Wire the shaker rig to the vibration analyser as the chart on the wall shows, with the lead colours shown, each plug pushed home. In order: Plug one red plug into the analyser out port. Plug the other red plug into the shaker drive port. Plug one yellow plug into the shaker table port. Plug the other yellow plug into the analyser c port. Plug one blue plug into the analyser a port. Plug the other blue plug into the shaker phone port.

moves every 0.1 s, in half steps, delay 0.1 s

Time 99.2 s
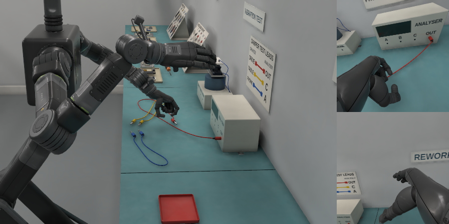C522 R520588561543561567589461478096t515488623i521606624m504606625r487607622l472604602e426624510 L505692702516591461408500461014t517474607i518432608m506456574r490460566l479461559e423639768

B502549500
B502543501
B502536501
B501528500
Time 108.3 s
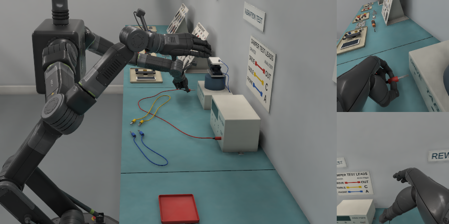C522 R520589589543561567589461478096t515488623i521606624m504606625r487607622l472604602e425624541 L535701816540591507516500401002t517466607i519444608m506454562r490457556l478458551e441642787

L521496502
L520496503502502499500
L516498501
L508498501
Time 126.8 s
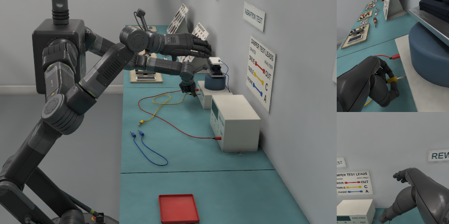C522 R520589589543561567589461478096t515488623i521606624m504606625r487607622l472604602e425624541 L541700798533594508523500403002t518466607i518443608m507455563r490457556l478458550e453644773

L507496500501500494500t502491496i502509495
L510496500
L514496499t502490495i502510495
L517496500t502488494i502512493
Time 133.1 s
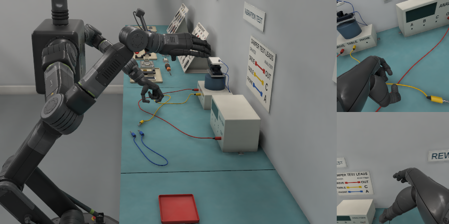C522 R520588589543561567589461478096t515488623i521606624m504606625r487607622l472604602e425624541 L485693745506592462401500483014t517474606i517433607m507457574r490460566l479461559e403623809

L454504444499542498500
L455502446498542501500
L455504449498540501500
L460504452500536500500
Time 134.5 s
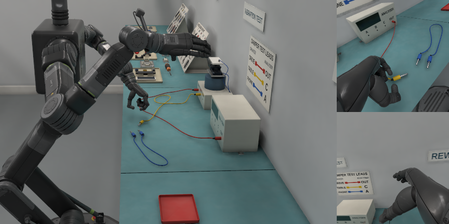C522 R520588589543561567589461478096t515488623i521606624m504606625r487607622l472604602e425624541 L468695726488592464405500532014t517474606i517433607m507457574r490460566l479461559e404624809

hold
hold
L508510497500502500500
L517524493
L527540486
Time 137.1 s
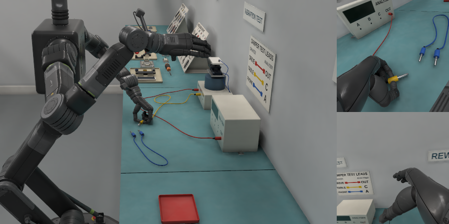C522 R520588589543561567589461478096t515488623i521606624m504606625r487607622l472604602e425624541 L475711721487592464406500534001t518466605i519443607m507456571r490460564l478461557e412636803

L501490502t500495498i501506497m500500497r500500497l501499498
L501476502m500500497l501499498
L501458502m500500497r500500497l500500498
L501446502m500500497l500500498
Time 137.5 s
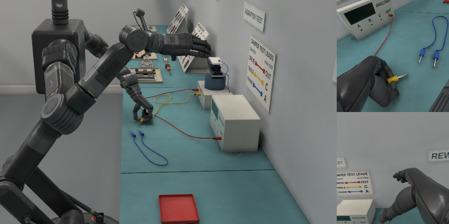C522 R520588589543561567589461478096t515488623i521606624m504606625r487607622l472604602e425624541 L475708721487592464406500534001t518466606i518442607m507456568r490460561l479460555e412635804

L501438502
L500440500m500500497r500499498l500499498
L500452500
L500468500
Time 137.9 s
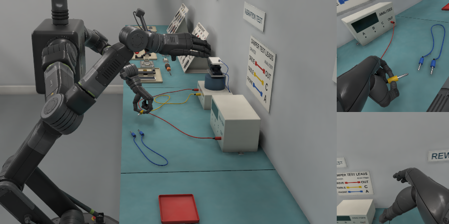C522 R520588589543561567589461478096t515488623i521606624m504606625r487607622l472604602e425624541 L474696721487592464406500534001t518466606i518442607m507456564r490459558l479460552e411630806

L501482502m500499499r500499498l500499499
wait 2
Lr499498499
hold
B500497500
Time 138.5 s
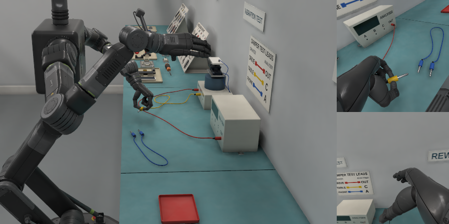C522 R520588589543561567589461478096t515488623i521606624m504606625r487607622l472604602e425624541 L475693721487592464406500534002t518466606i518442607m507455563r490458556l478458551e411628807

B499489500
B497477500
B496465500
B495455500
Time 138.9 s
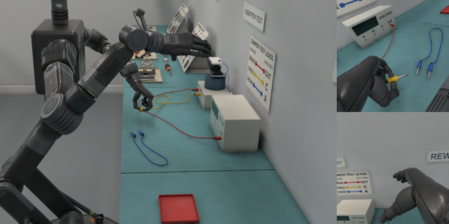C522 R520588586543561566589461479096t515488623i521606624m504606625r487607622l472604602e425624536 L475694718487592463406500534002t518466606i518442607m507455563r490457556l478458551e411628802

B495448500
B495445500
B494444500
B494446500
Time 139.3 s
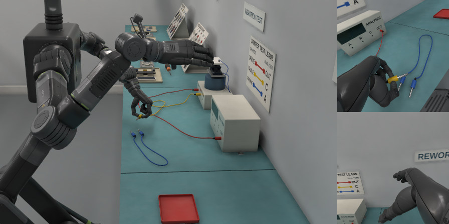C522 R519589562543561567589461478096t515488623i521606624m504606625r487607622l472604602e425625514 L474693694487592464406500534002t518466606i518442607m507455563r490457556l478458551e410628780

B495452500
B496459500
B497469500
B498480500
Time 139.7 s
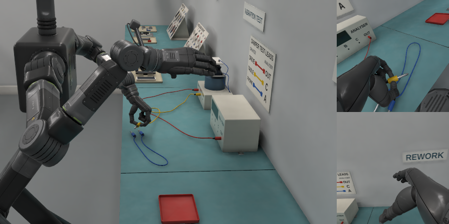C522 R519589540543561567589461478096t515488623i521606624m504606625r487607622l472604602e424624493 L474693672487592464406500534002t518466606i518442607m507455563r490457556l478458551e410628758

B499492500
hold
hold
hold
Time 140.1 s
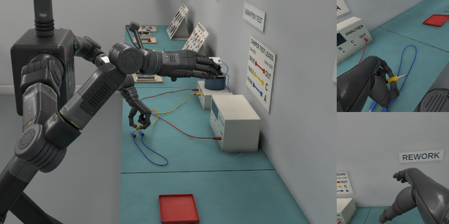C522 R519588535543561567589461478096t515488623i521606624m504606625r487607622l472604602e424624487 L474693667487592464406500534002t518466606i518442607m507455563r490457556l478458551e409627753

hold
hold
hold
hold
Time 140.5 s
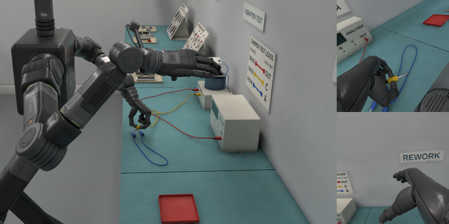C522 R519588535543561567589461478096t515488623i521606624m504606625r487607622l472604602e424624487 L474693668487592464406500534002t518466606i518442607m507455563r490457556l478458551e410628753

hold
L507500502498494501500
L515500504498488501500
L525500504498478504500
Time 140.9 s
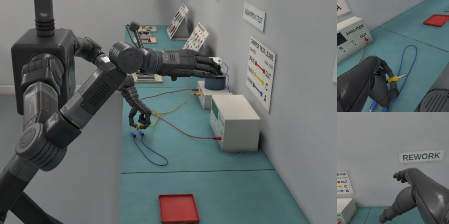C522 R519588536543561567589461478096t515488623i521606624m504606625r487607622l472604602e424624487 L474693668488592463405500533002t518466606i518442607m507455563r490457556l478458551e410628753

L532500506496470505500
L540500508495464506500
L543500508495462506500
L545500507495460506500
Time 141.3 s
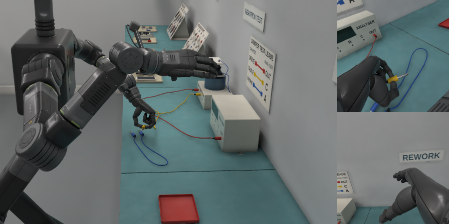C522 R519588535543561567589461478096t515488623i521606624m504606625r487607622l472604602e424624487 L480693668492591459401497514002t518466606i518442607m507455563r490457556l478458551e411632751

L545500507496460505500
L543500508498460507500
L543500508496460508500
L545500507495460506500
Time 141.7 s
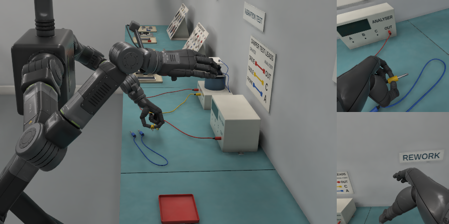C522 R519588535543561567589461478096t515488623i521606624m504606625r487607622l472604602e424624487 L489693670500589455401493487002t518466606i518442607m507455563r490457556l478458551e414638748

L545500507495460506500
L544500505495460506500
L542502507496462508500e532528472
L544500505498460507500e535526470
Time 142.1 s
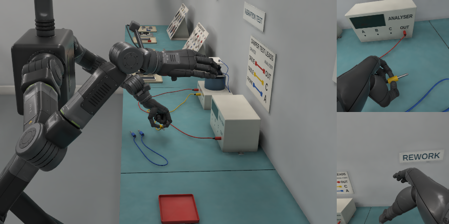C522 R519588535543561567589461478096t515488623i521606624m504606625r487607622l472604602e424624487 L498694671508588453409487461002t518466606i518442607m507455563r490457556l478458551e418645743

L544500505496460505500
L544500505496460505500
L542500507495462506500
L542498507495462506500
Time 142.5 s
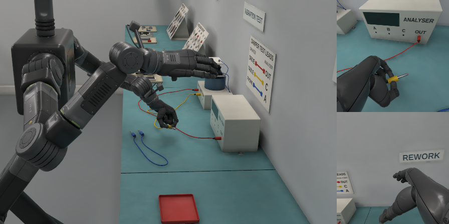C522 R519589535543561567589461478096t515488623i521606624m504606625r487607622l472604602e424624487 L508694672517587454424482438002t518466606i518442607m507455563r490457556l478458551e425651736

L545500507496460508500
L544500505496460508500
L544500505495460506500
L542500507496460505500t500495497e543510457
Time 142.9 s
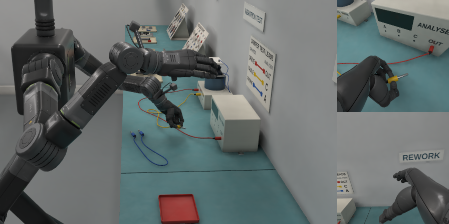C522 R519589535543561567589461478096t515488623i521606624m504606625r487607622l472604602e424624487 L517694673525586456444476420002t518466606i518442607m507455563r490457556l478458551e433655728

L542500507496460505500e544506455
L545500507496460508500
L546502506496460508500
L552508507495460506500
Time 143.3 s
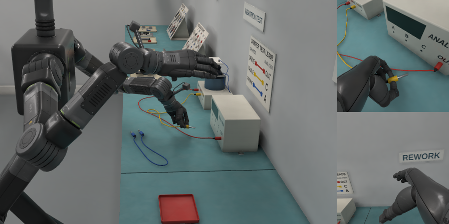C522 R519589535543561567589461478096t515488623i521606624m504606625r487607622l472604602e424624487 L526694674532586461469471409002t517466606i518442607m507455563r490457556l478458551e441657719

L558514505496460505500
L561522505496462505500
L561524505496466505500t501493496i502508496
L548520505496474505500t501491495i502510495
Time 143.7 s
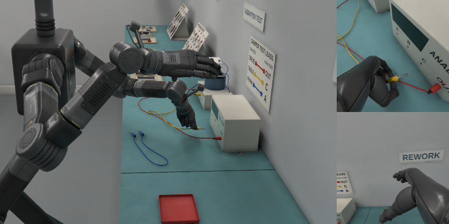C522 R519589535543561567589461478096t515488623i521606624m504606625r487607622l472604602e424624487 L537697675538587468496467406002t517466606i518442607m507455563r490457556l478458551e451657706

L532514504498482504500t501489494i502512494
L514506502t501488493i502513492
L504500502t501492495i502509495
L498498501500500497500t501495497i501506497m500499499
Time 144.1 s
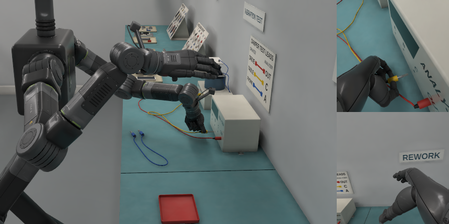C522 R519589535543561567589461478096t515488623i521606624m504606625r487607622l472604602e424624487 L545701676539588472510466407001t517465605i518443607m507455563r490457556l478458551e457654698

hold
hold
L507496502500498500500
L514496502
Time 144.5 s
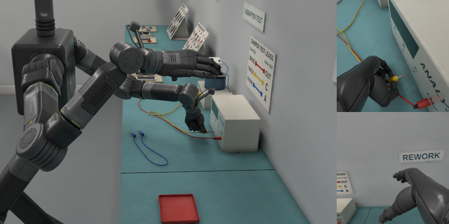C522 R519589535543561567589461478096t515488623i521606624m504606625r487607622l472604602e424624487 L545701676540587472510466407002t518465605i518442608m507454562r490457556l478458551e456654698

L520496503499498498500
L520496503
L517496503
L512496503
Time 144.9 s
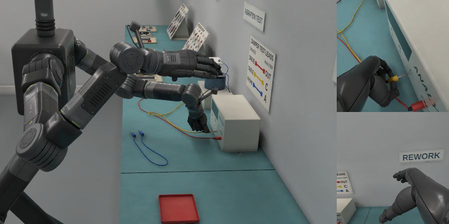C522 R519589535543561567589461478096t515488623i521606624m504606625r487607622l472604602e424624487 L549701676541587473511465407002t518465605i518442608m507454562r490457556l478458551e459653696

L507498502
hold
hold
hold
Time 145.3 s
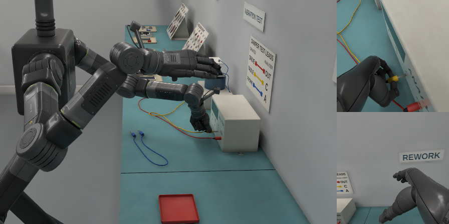C522 R519589535543561567589461478096t515488623i521606624m504606625r487607622l472604602e424624487 L551700676541587472511465407002t518465605i518442608m507454562r490457556l478458551e460651694

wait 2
L497496502
hold
L497498502
Le504496505
hold
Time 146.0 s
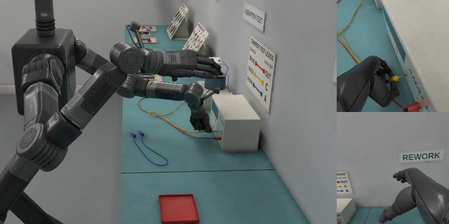C522 R519589535543561567589461478096t515488623i521606624m504606625r487607622l472604602e424624487 L551700676541587473511465407002t518465605i518442608m507454562r490457556l478458551e460651695

hold
L500498500
L503498498
L506496498
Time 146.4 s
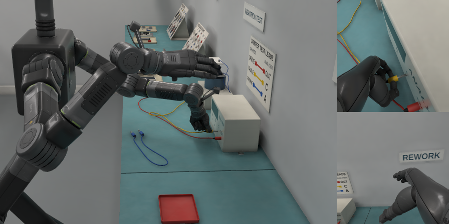C522 R519589535543561567589461478096t515488623i521606624m504606625r487607622l472604602e424624487 L551700676541587473511465407002t518465605i518442608m507454562r490457556l478458551e460651695

L507496500
L510496500
L514496499t500495497i502509495m500500501
L517494500t500493497i502510494
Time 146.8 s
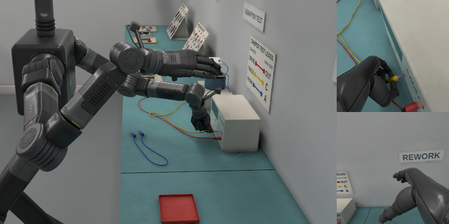C522 R519589535543561567589461478096t515488623i521606624m504606625r487607622l472604602e424624487 L552700676541587473511465407002t518465605i518442608m507454562r490457556l478458551e461650694

L519494499t501492496i503512493
L517494500t502490495i503514492
L516494498t502488494i501515491
L515492497t502487493i499517489
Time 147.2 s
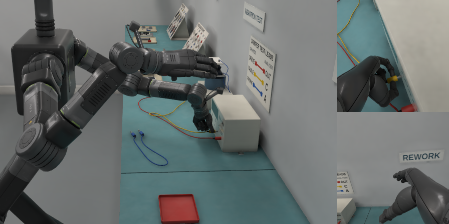C522 R519588536543561567589461478096t515488623i521606624m504606625r487607622l472604602e424624487 L554701676541587473512466407002t517465605i523442608m507454563r490457556l478458551e463648692

L513494498t504487493i502517489
L514494499
L516494498
L519494499
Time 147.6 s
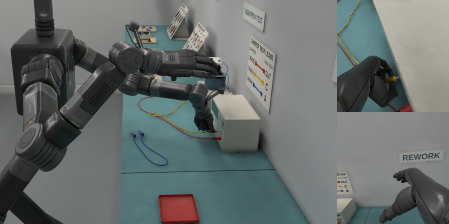C522 R518588535543561567589461478096t515488623i521606624m504606625r487607622l472604602e424624487 L555700676541587473512466407001t515464604i519442608m507454563r490457556l478458551e464647691

L522494499
L522494499
L519496499
L514496499
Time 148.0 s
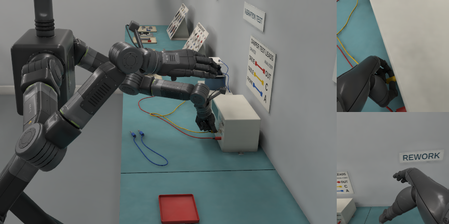C522 R519588535543561567589461478096t515488623i521606624m504606625r487607622l472604602e424624487 L557700676541587473511466407001t515464604i519442608m507454563r490457556l478458551e465646689

hold
L501496502
L495496504
L494498505t505487493
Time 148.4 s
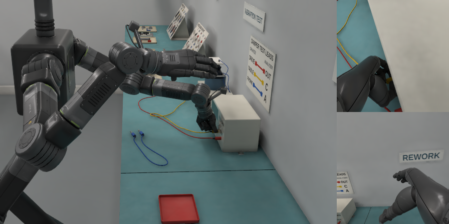C522 R519588535543561567589461478096t515488623i521606624m504606625r487607622l472604602e424624487 L558701677541587473511465407001t516465605i519442608m507454563r490457556l478458551e465646689

hold
Lt504488494i502515490
Lt503493496i501511493m500500499l500500499
Lt503496498i501507495
